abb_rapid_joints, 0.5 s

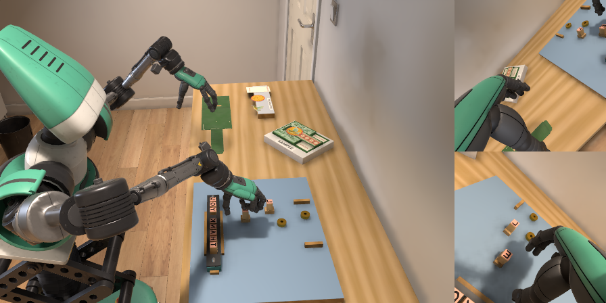R joints 140 33 -124 110 78 -51 74, 564 -53 99, -1 4 -100, 99 16 0, 64, tips 15 4 125, 24 83 126, 6 84 125, -10 40 66, -21 39 59. L joints 41 74 13 126 86 -97 22, 435 316 230, 1 0 -100, -97 25 0, 96, tips 15 12 123, 21 -106 124, 4 -106 125, -13 -107 122, -28 -104 102. Torso joints 151. Base. Camera 511 -934 899, 2 83 -56, 100 -4 -3
T_ROB_R: MoveAbsJ [140.0,32.8,-123.9,109.6,77.9,-51.2,74.0], vmax, fine, tool0;
T_ROB_R: g_MoveTo 64.1;
T_ROB_R: Set_thumb [15.1,4.1,124.7];
T_ROB_R: Set_index [23.6,82.9,125.7];
T_ROB_R: Set_middle [6.3,83.6,125.3];
T_ROB_R: Set_ring [-9.6,40.1,65.7];
T_ROB_R: Set_little [-21.4,39.0,59.5];
T_ROB_L: MoveAbsJ [41.2,74.5,12.9,126.5,86.5,-96.7,21.6], vmax, fine, tool0;
T_ROB_L: g_MoveTo 96.0;
T_ROB_L: Set_thumb [15.1,12.0,123.1];
T_ROB_L: Set_index [21.1,-105.7,124.2];
T_ROB_L: Set_middle [4.0,-106.2,125.3];
T_ROB_L: Set_ring [-12.5,-106.9,121.5];
T_ROB_L: Set_little [-28.1,-104.4,102.2];
Set_torso [151.2];
Set_base [0.0,0.0,0.0];

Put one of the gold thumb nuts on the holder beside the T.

T_ROB_R: MoveAbsJ [128.3,24.1,-118.7,80.3,92.4,-45.3,39.8], vmax, fine, tool0;
T_ROB_R: g_MoveTo 45.8;
T_ROB_R: Set_thumb [15.1,14.3,124.1];
T_ROB_R: Set_index [23.6,71.9,125.1];
T_ROB_R: Set_middle [6.3,72.6,124.8];
T_ROB_R: Set_ring [-9.7,40.2,65.4];
T_ROB_R: Set_little [-21.1,39.0,59.0];
T_ROB_L: MoveAbsJ [41.5,74.6,12.9,126.4,86.7,-96.8,21.6], vmax, fine, tool0;
Set_torso [150.2];
Set_base [0.1,0.0,0.0];
